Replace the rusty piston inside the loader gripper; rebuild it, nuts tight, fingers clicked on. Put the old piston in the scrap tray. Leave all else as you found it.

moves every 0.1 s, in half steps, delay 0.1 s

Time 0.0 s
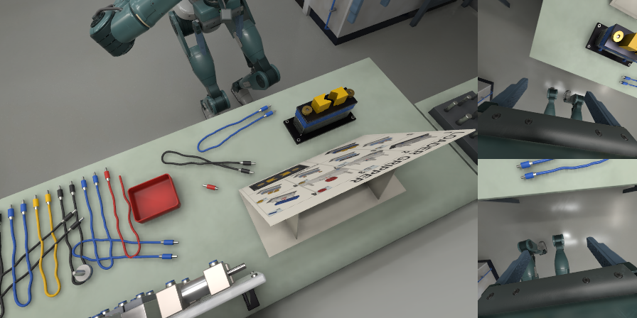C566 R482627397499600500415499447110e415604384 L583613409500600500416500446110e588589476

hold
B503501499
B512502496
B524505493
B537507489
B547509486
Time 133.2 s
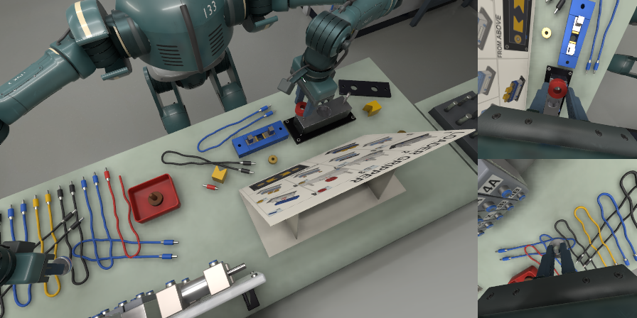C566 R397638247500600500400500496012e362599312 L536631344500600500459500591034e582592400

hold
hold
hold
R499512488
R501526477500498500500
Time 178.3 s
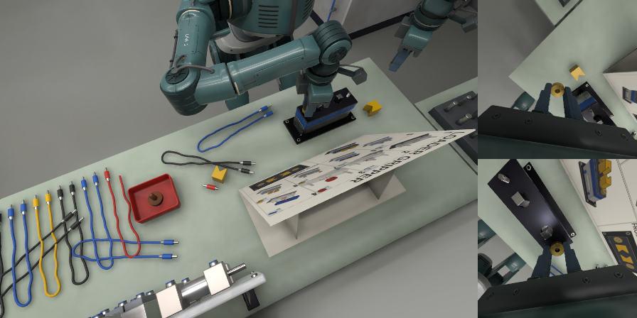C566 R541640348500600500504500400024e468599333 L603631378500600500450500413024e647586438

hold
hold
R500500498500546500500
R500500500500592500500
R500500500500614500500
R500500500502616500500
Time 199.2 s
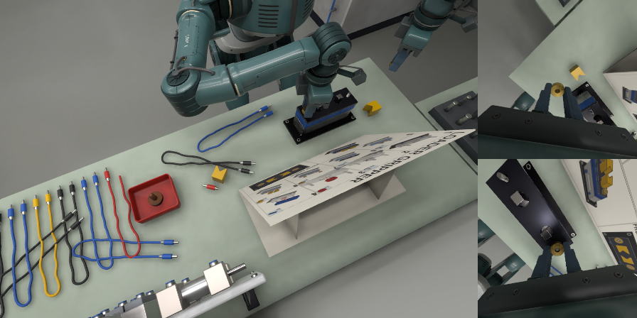C566 R541641348500600500505500400024e468600333 L603631378500600500450500413024e647585438

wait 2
R500500500500542500500
R500500500500586500500
R500500498500606500500
R500500498502608500500
R500500498502606500500e494486501
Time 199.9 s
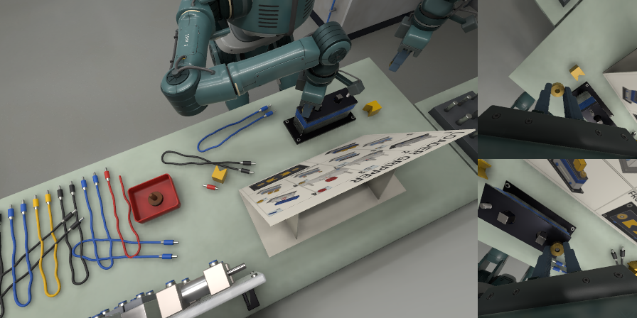C566 R541641348500600500458500409024e468599333 L603631378500600500450500413024e647585438

R500500498502606500500
R500500498502606500500
R500500498502608500500
R500500498502608500500
R500500498500608500500
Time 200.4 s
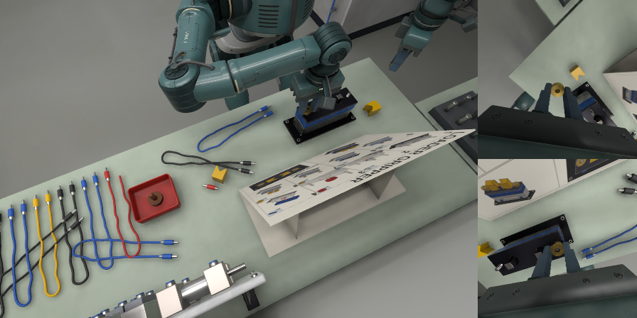C566 R541641348500600500402500482024e468596334 L603631378500600500450500413024e647586438

R500500498500608500500
R500500498500608500500e498484502
R500500498500606500500
R500500498500608500500
R498500498502606500500
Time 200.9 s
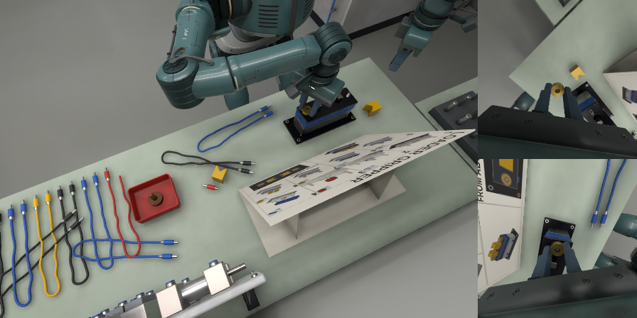C566 R541641348500600500429500570024e467594334 L603631378500600500450500413024e647586438

R498500500502608500500
R498500500500608500500
R498500500500602500500
R500500500500568500500
hold
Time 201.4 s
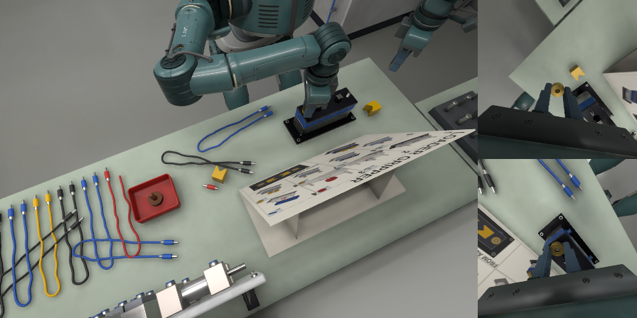C566 R541641348500600500513500599024e467591334 L603631378500600500450500413024e647586438

hold
R500500500500504500500
R500500500500510500500
R500500500500538500500e498488502
R500500500502564500500
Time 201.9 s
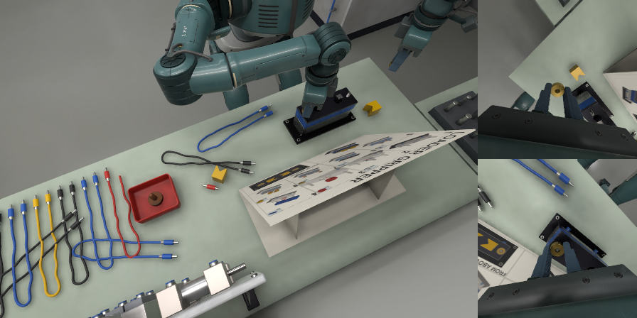C566 R541641348500600500526500597024e467591335 L603631378500600500450500413024e647586438

R500500500502552500500
R500500500500524500500
hold
hold
hold
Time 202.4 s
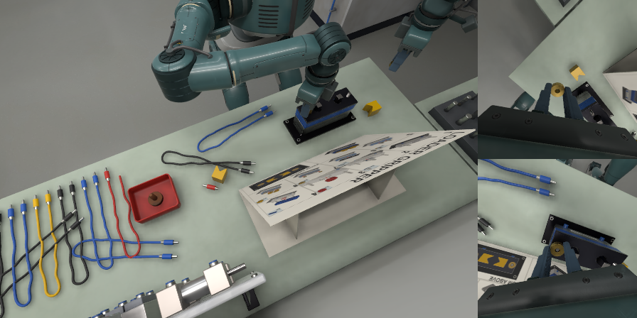C566 R541641348500600500555500584024e466589335 L603631378500600500450500413024e647586438

R500500500500500500515
R500500500500500500506
hold
hold
R500494500 L489498494500494500500
R500482500 L470496484500482500500
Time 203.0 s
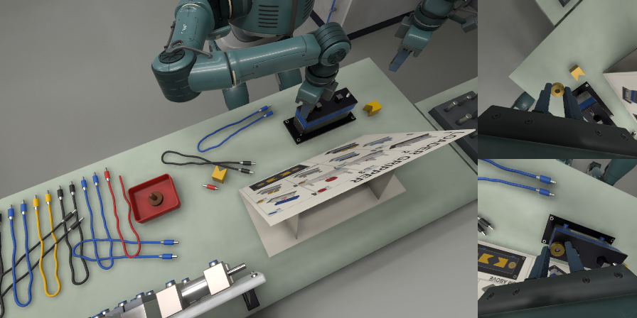C566 R541641348500600500555500584030e466589335 L603631378500600500450500413024e647586438

R491468496500494500515 L451492473500472500500
R479462486500482500500 L440492470500464500500
R464472477500472500500 L436490467500460500500e468470443
R457492472500464500500 L436490467500460500500e462468445
R453506471500462500500 L435490465498460500500e460472447
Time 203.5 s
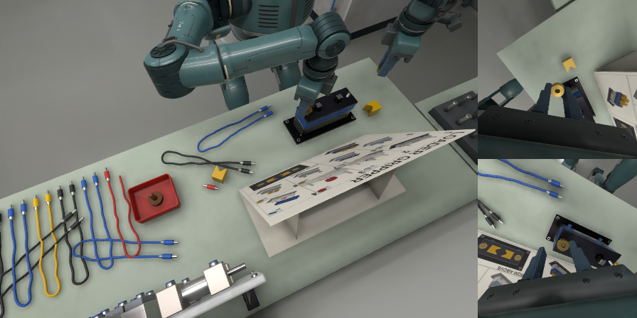C566 R537634345500600500545500589045e462587336 L591629372500600500474500403024e641581426

R453512469498462500500 L436492467498460500500e458476447
R453512469498460500500 L438492466498462500500e457478450
R453512469500460500500 L445492471500466500500e458478458
R453512469500462500500 L461494480500476500500
R453512469500462500500 L481496490
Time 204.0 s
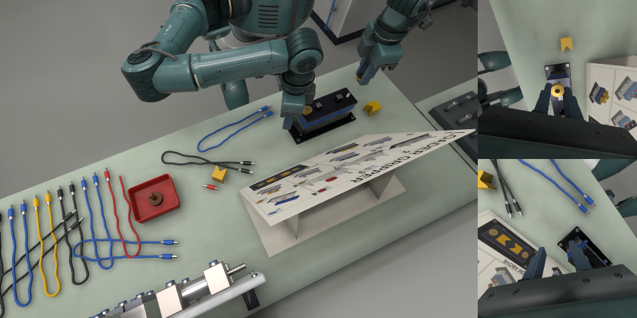C566 R525637337500600500511500599045e450592337 L575627363500600500508500400024e630574413

R453510471498460502500
R455510471498460502500
R455510471500462500500
R453512469500462500500
R453512469498460500500
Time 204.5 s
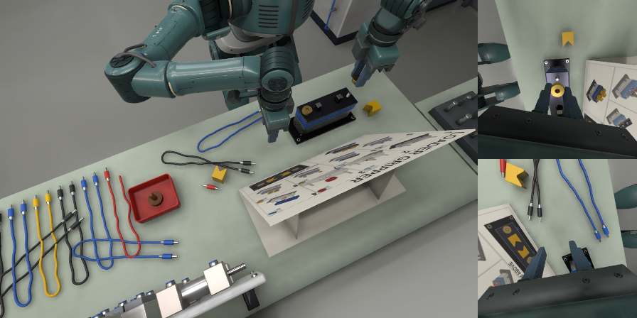C566 R513640330500600500476500597045e439596340 L573626362500600500513500401024e628573411

R453512469498460500500
R453510469500462500500
R453510469500462500500e465504520
R453512469500462500500
R453510471498460500500
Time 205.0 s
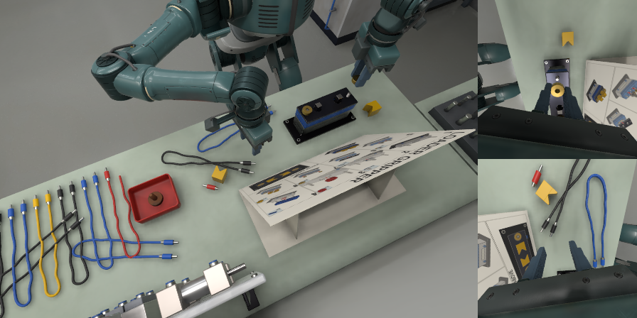C566 R500643322500600500444500583045e429599345 L573626362500600500513500401024e628573411

R453510469498460500500
R455510469500462502500
R455512469500462502500
R455512471500460500500
R453510471498460500500
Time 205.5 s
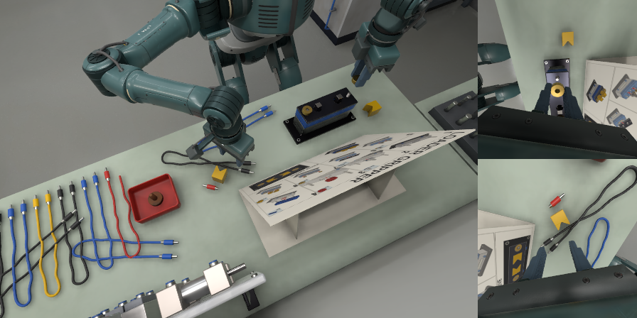C566 R488646314500600500419500559045e422601349 L573626362500600500513500401024e628573411

R455510473498464500500
R467508478500472500500
R483504489500486500500
hold
hold
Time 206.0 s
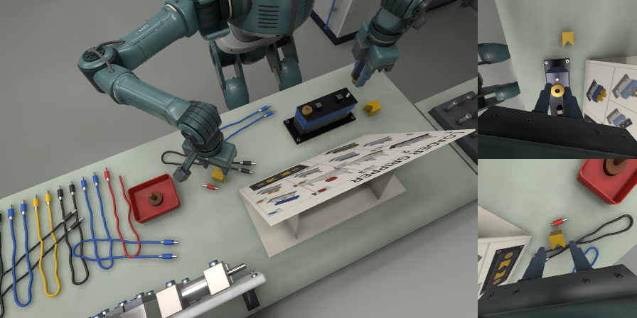C566 R479648308500600500406500535045e418602352 L573626362500600500513500401024e628573411

R500500500
hold
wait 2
R502518500 L500514500
R502538498 L500528500
R502554498 L500538500
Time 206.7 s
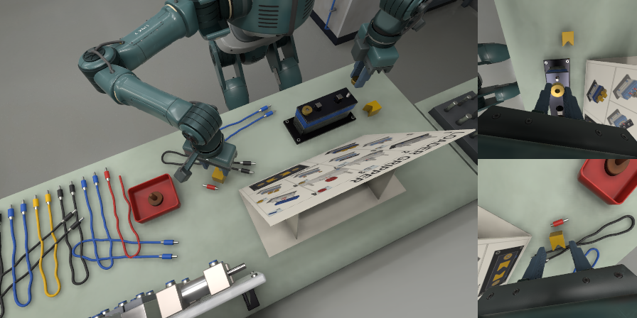C566 R479650308500600500406500535045e418603352 L573628362500600500513500401024e628574411

R500558498 L500540500500498502500
R500554500 L500538500
R500542500 L500534500
R500524500 L500524500
R500510500 L500516500
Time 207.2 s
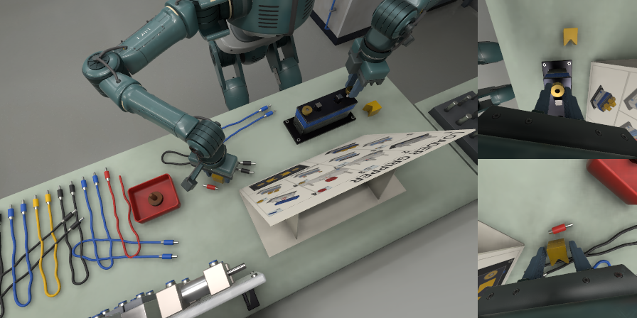C566 R479663308500600500406500535045e418606352 L573638362500600500513500401024e630578410

L500508500
hold
R500500500500500500460
R500500500500500500460e500492498
R500500500500500500460
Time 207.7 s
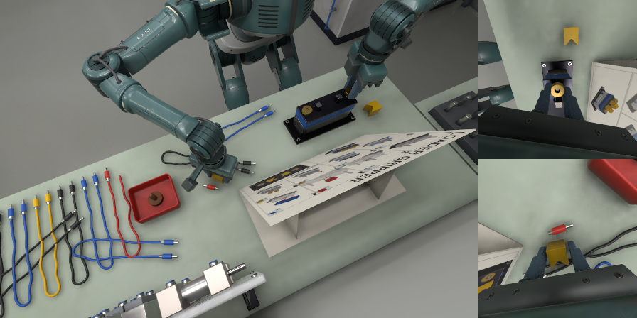C566 R479663308500600500406500535037e418607352 L573639362500600500513500401024e630579410

R502498500500500500467
hold
hold
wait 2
R500480500 L500504500500544500500
R500458500 L500504500500590500500
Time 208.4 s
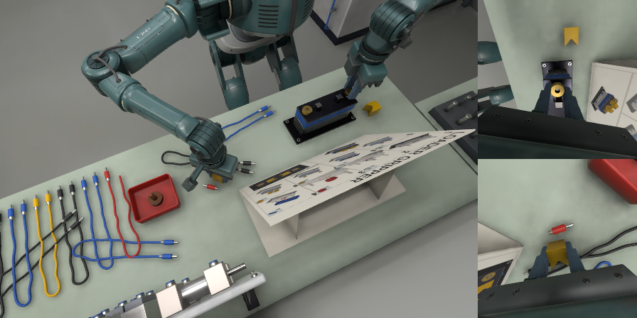C566 R479663308500600500406500535031e418606352 L573639362500600500511500401024e630579410

R500440500 L500504500500612500500e503516495
R500432502500502500500 L500504500500612500500
R511428512500512500500 L500504500500614500500
R521432524500522500500 L500504500500614500500
R532448536502530500500 L500504500500614500500e504516497
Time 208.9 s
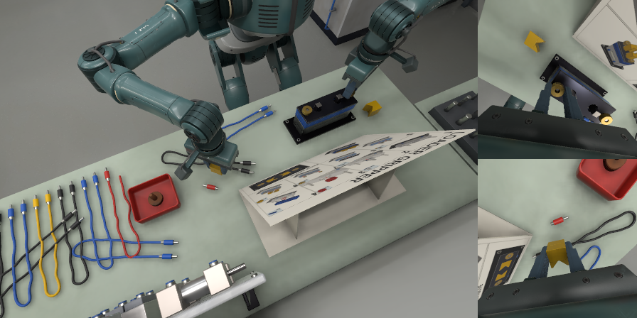C566 R480647309500600499409500540031e418602352 L573639362500600500424500434024e631583408

R537466541502536500500 L500504498500612500500
R540478545502540500500 L500504498500614500500
R540478545500540500500 L500504498500614500500e501516496
R540478545500540500500 L500504498500614500500
R540476545502540500500 L498504498500614502500
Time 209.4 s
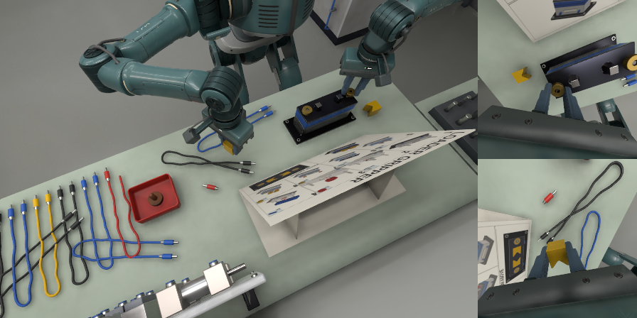C566 R490638320500600499427500568031e422599350 L573639362500600500404500528024e631588408

R540478543502540500500e522480487 L498504498500612502500e501514496
R540478543502540500500 L498504498500614500500
R535480540502536500500 L498504498500612500500
R530482535500532500500 L498504498500612502500
R519488521500520500500 L498504500500614502500e502512500
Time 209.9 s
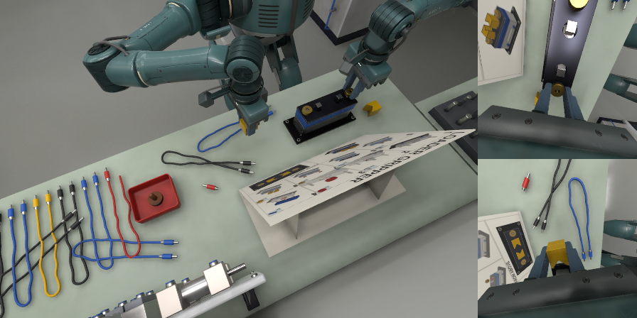C566 R500632331500600500454500589031e428595346 L573639362501600500470500596024e632591407

R508496509 L498504500500614500500
L498504500500612500500
L498504500500614500500
L498502500500614500500e499514496
L498502500500614500500
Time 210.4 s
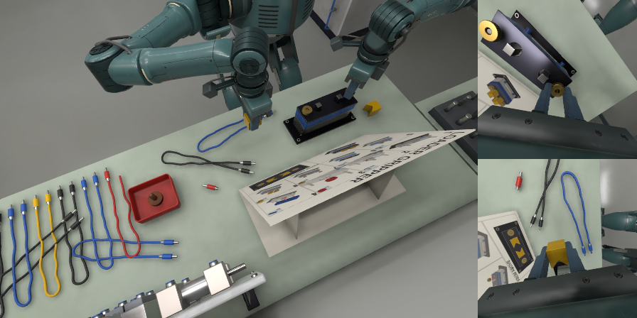C566 R502631333500600500459500591031e429594345 L573639362500600499572500570024e632595406

L498502500500614500500e500508498
L498502500502612500500
L498502500500612500500
L498502500500612500500
L498502500500612500500e497506496
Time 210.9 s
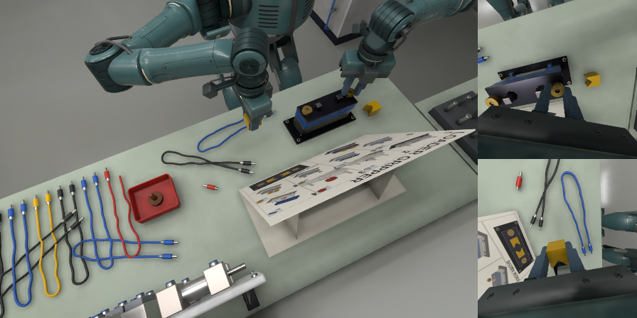C566 R502631333500600500459500591031e429594345 L573639362500600499599500487024e632597405

L498504500500606500515
L498504500500566500506
L498502500500526500500
hold
L500500500500492500500
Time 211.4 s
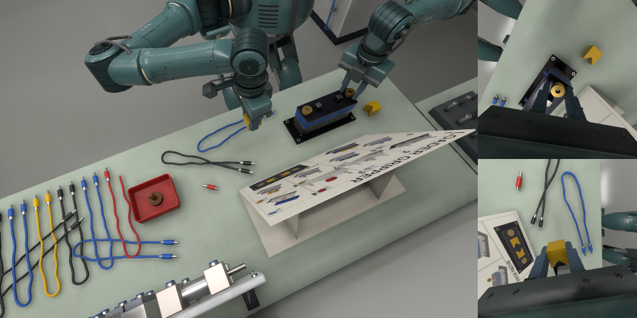C566 R502631333500600500459500591031e429594345 L572640362500600500574500433030e632599405

L502500500500454500500
L502500500500412500500
L500500500500388500500e500488502
L500500500500382500500
L500500500500382500500
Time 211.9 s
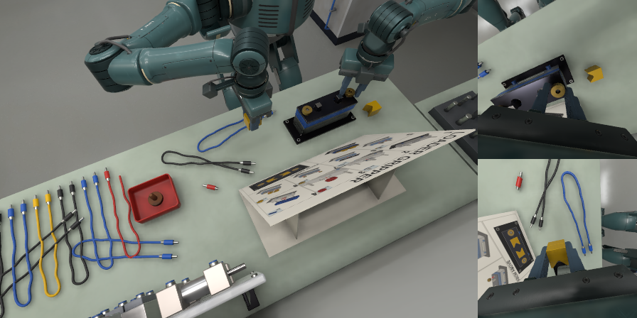C566 R502631333500600500459500591031e429593345 L573640362500600500600500500030e632597405

L500500500500384500500e501484504
L500500500500384500500
L500498500500382500500
L500500500500382500500
L500500500500382500500e501486504
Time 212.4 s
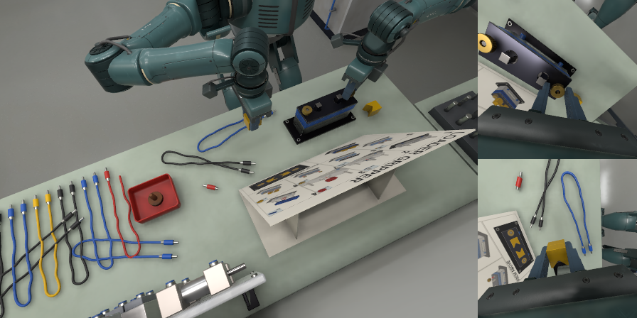C566 R502631333500600500459500591031e429594345 L573640362500600500559500580030e632595406

L500500500500384500500
L500500500500384500500
L500500500500382500500e501486504
L500500500500384500500
L500500502500382500500
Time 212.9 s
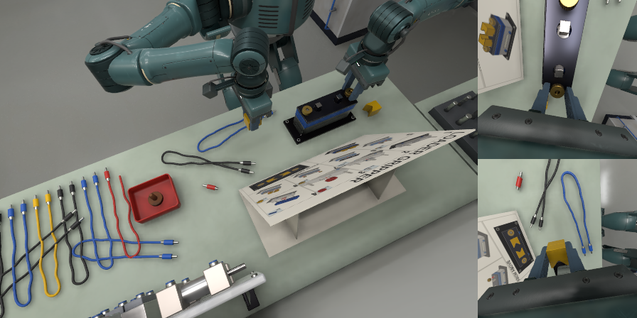C566 R502631333500600500459500591031e429594345 L573640362500600500460500592030e632592407

L500500500500382500500e498486502
L500500500500382500500
L500500500500384500500
L500502500500384500500e499482504
L500500500500384500500
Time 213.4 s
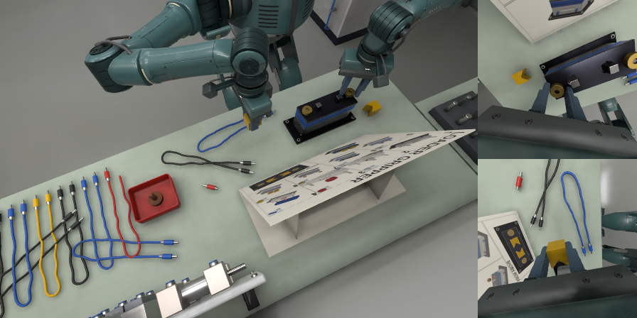C566 R502631333500600500459500591031e429594345 L573640362500600500401500511030e631588407

L500498500500382500500
L500500500500382500500
L500500500500384500500e497480507
L500500500500382500500
L500498500498382500500
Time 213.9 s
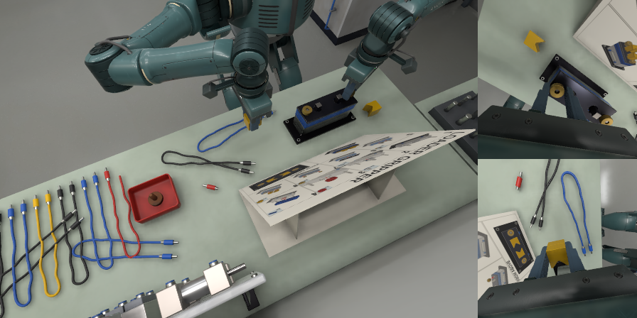C566 R502632333500600500459500591031e429594345 L573640362500600500440500420030e631584408

L500500500498384500500
L500502500500382500500e495476505
L500500500500390500500
L500498500500430500500
hold
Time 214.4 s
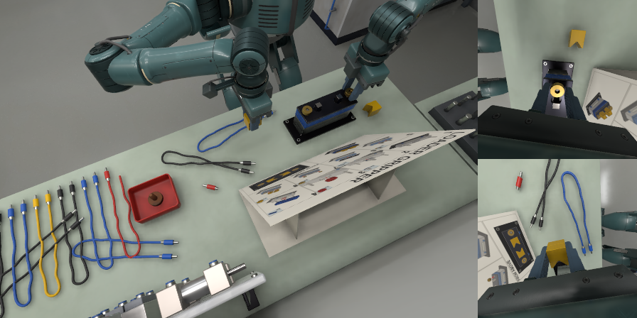C566 R502631333500600500459500591031e429594345 L572640362500600500535500406030e630578410

L500500500500496500500
L500500500500500500470
hold
hold
hold
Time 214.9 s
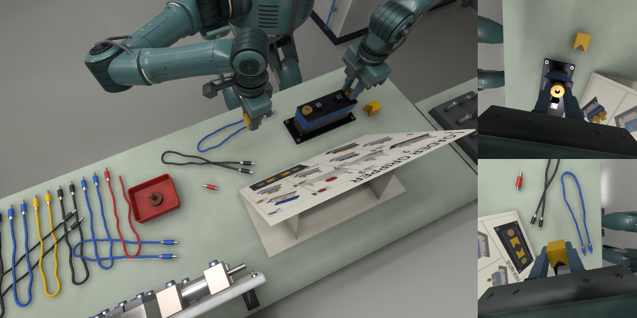C566 R502631333500600500459500591031e429594345 L573640362500600500540500408024e629578410

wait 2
L500500500500546500500
L500500500500594500500
L500500500500616500500e505518497
L500500500500616500500
L500500500500616500500
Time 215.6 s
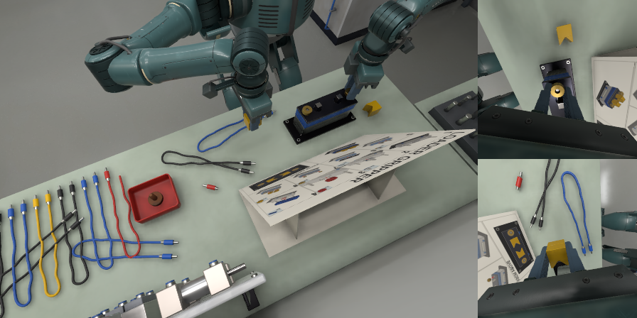C566 R502631333500600500459500591031e429594345 L573640362500600500488500401024e630581409

L500500500500616500500e503518495
L500500500500616500500
L500500500500616500500
L500500498500618500500e501514496
L500500498500618500500
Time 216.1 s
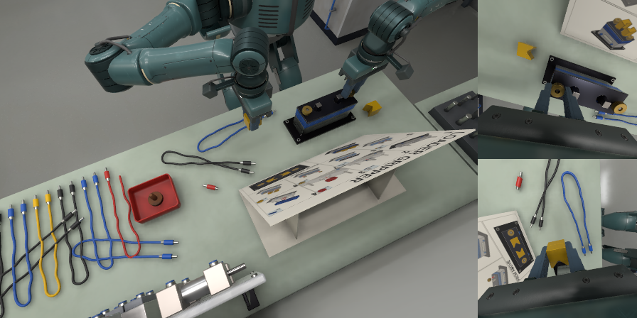C566 R502631333500600500459500591031e429594345 L573640362500600500409500459024e631586408

L500500498500616500500
L498500500500618500500
L498500500500618500500e499512496
L498500498500618500500
L498500498500616500500
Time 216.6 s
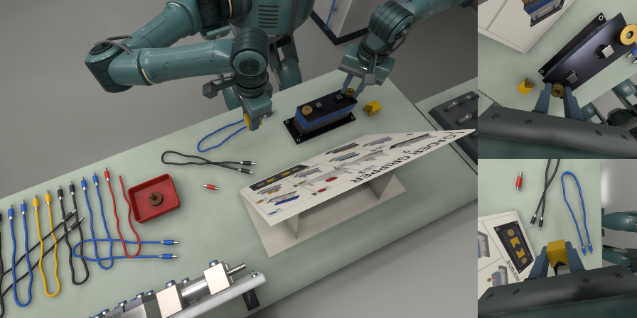C566 R502632333500600500459500591031e429594345 L573640362500600500426500567024e632591407

L498500500500616500500e502512498
L498500500500618500500
L498500500500618500500
L498500500500616500500e500508498
L498500500500616500500
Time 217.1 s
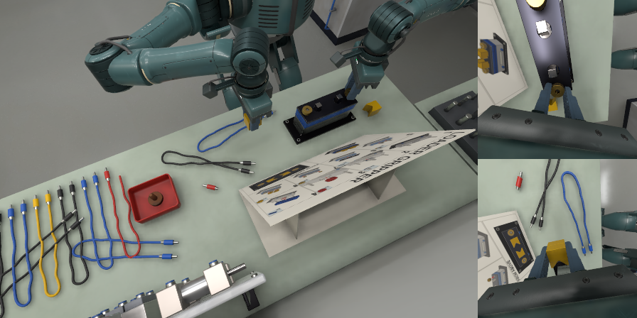C566 R502631333500600500459500591031e429594345 L573640362500600500511500599024e632594406

L498500500500618500500
L498500500500618502500
L498500500500618500500e500508498
L498500500500618500500
L498500500500618500500
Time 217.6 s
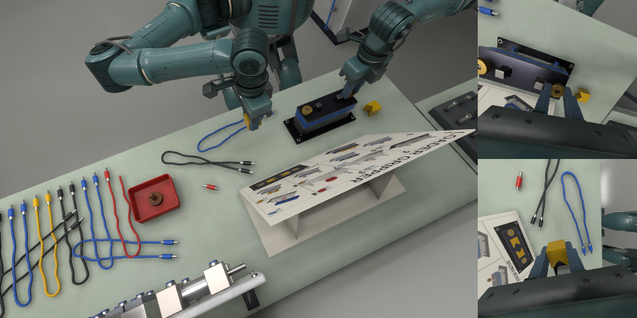C566 R502631333500600500459500591031e429594345 L573640362500600500591500541024e632596406

L498500500502618500500
L498500500500616500500e500508498
L498500500500610500515
L498500500500572500506
hold
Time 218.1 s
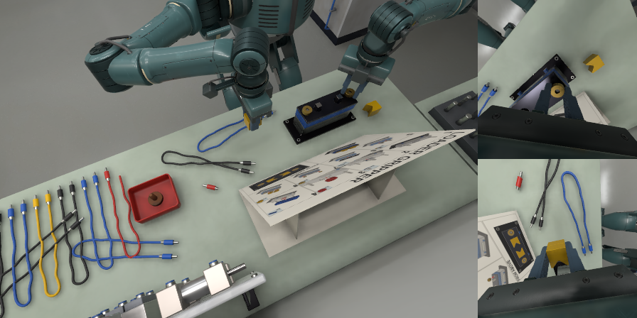C566 R502631333500600500459500591031e429594345 L573640362500600500577500437030e632599405

hold
L500500500500492500500
L500500500500454500500
L500500500500410500500e500490502
L502500500500388500500
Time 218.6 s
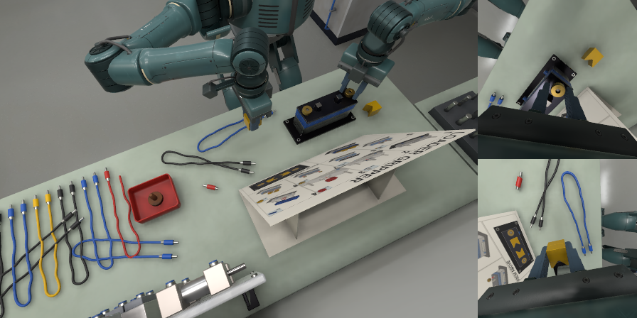C566 R502631333500600500459500591031e429594345 L572640362500600500582500443030e632599405

L502500500500384500500
L500500500500384500500e500490502
L500500500500382500500
L500500500500380500500e501484504
L500500500500382500500
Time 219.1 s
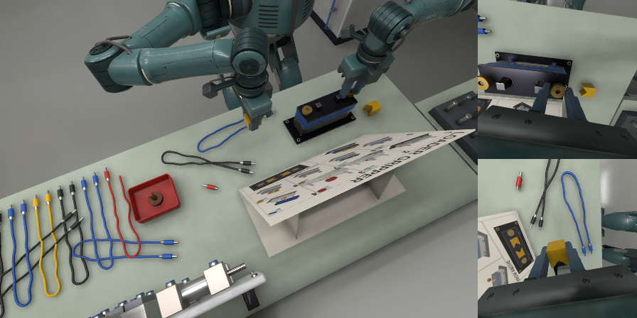C566 R502631333500600500459500591031e429594345 L573640362500600500591500540030e632597406

L500500500500384500500
L500500500500384500500
L500500500500382500500e501484504
L500500500500382500500
L500500500500382500500
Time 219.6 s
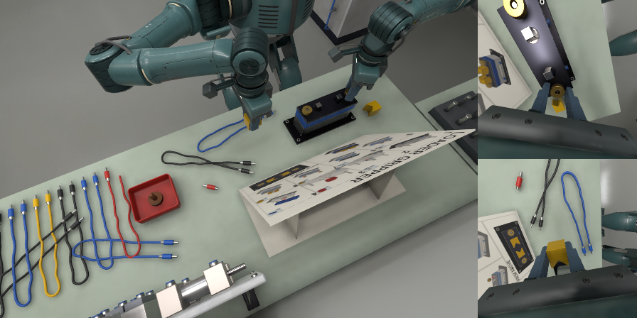C566 R502631333500600500459500591031e429594345 L573640362500600500511500599030e632594406

L500500502500384500500
L500500500500384500500e498486502
L500500500500384500500
L500500500500384500500e499482504
L500500500500384500500
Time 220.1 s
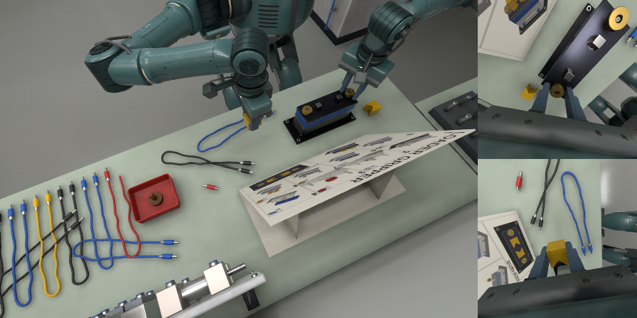C566 R502631333500600500459500591031e429594345 L573640362500600500419500559030e632590407

L500498500500384500500
L500500500500382500500e499482504
L500500500500382500500
L500500500500382500500
L500500500500384500500e497482505
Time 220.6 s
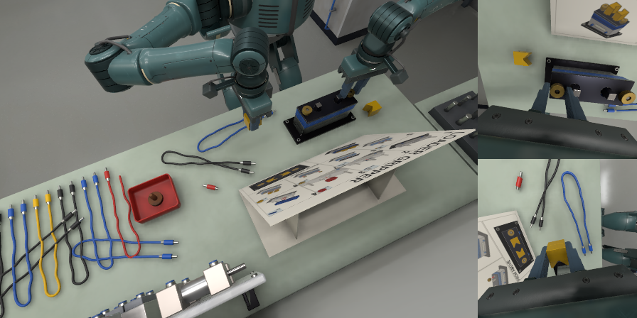C566 R502631333500600500459500591031e429594345 L573640362500600500409500459030e631586408

L500500500500382500500
L500500500500384500500
L500500500500382500500
L500500500500382500500e495476507
L500500500498390500500
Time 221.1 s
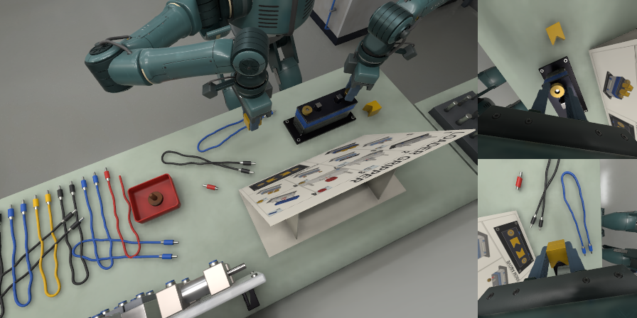C566 R502631333500600500459500591031e429594345 L573640362500600501489500401030e630582409

L500500500500430500500
hold
L500500500500496500500
L500498502500500500470
hold
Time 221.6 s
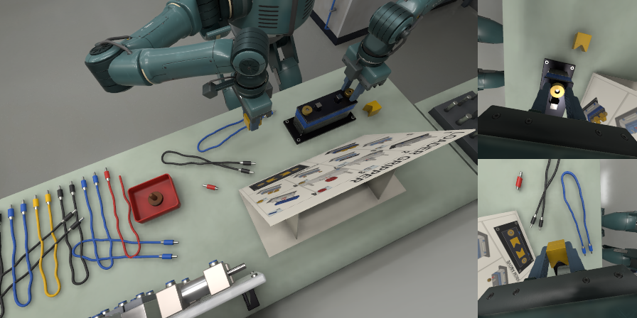C566 R502631333500600500459500591031e429594345 L572640362500600500540500408030e630579410

hold
L500500500
hold
hold
L500500500500548500500
L500500500500594500500
